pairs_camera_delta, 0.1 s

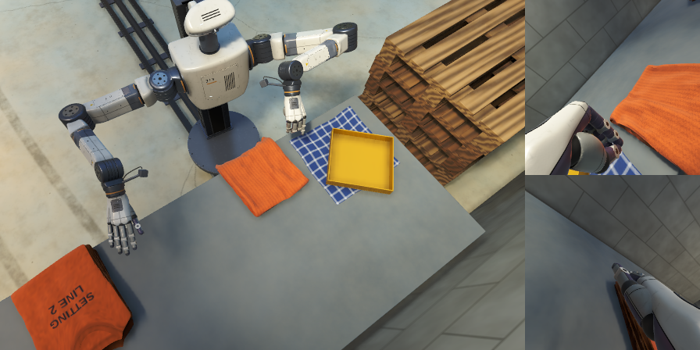R -447 185 1109, 6 67 74, 23 71 -66, 27, tips 55 104 74, 27 140 102, 4 154 102, -18 145 98, -40 123 86. L 105 -182 1257, 1 55 83, -16 -82 55, 0, tips 15 -44 123, 21 -52 126, 5 -49 125, -12 -51 121, -28 -88 109. Base. Camera 2006, 2 -40 -91

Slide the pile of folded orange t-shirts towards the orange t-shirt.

R: position x=-34 y=+23 z=+2 rotation rx=-1.2 ry=+0.8 rz=+1.6 grip=-1 thumb thumb_x=+0 thumb_y=+0 thumb_z=+0 index index_x=+0 index_y=+3 index_z=-4 middle middle_x=+0 middle_y=+0 middle_z=+0 ring ring_x=+0 ring_y=+0 ring_z=+0 little little_x=+0 little_y=+2 little_z=-2 | L: position x=+0 y=+0 z=+0 thumb thumb_x=+2 thumb_y=-12 thumb_z=-5 index index_x=-1 index_y=+10 index_z=-4 middle middle_x=-1 middle_y=+3 middle_z=-2 ring ring_x=+0 ring_y=+0 ring_z=+0 little little_x=+0 little_y=-1 little_z=+0 | base forward=+0 left=+0 turn_left=+0.0
